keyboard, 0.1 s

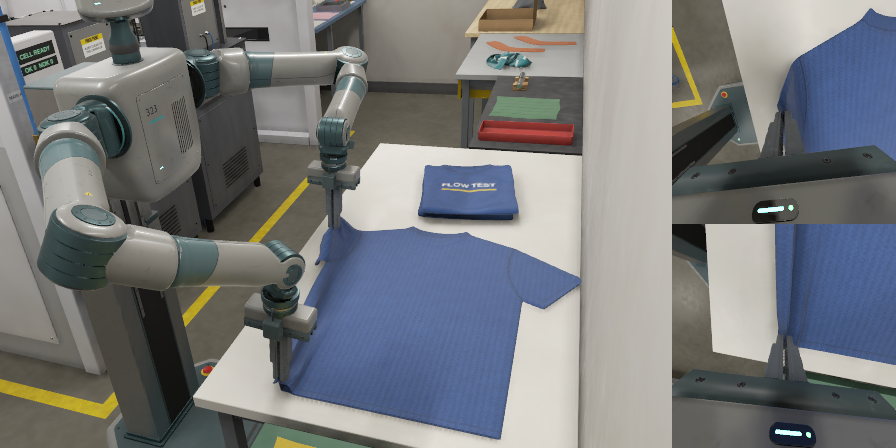R -168 827 902, -11 99 4, 94 12 -33, 4. L -62 784 1418, -7 100 3, 94 7 -33, 5. Base. Camera 1687, -4 49 87, 100 7 0

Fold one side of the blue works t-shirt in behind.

R> d4 r3 s2 j1 x3 L> d11 r6 s4 z2
